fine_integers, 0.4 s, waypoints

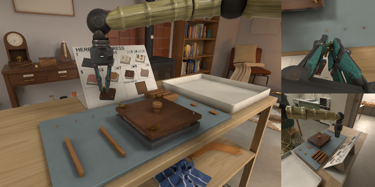R 926 -264 950, 0 -1 -100, 78 62 0, 12. Base. Camera 539 235 1140, 39 -86 -34, -91 -42 1
92642,-26361,94994,13576,28261,-77,1210,0,0,0

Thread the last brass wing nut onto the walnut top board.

82393,-26926,95215,6118,30847,-76,7,12,0,6
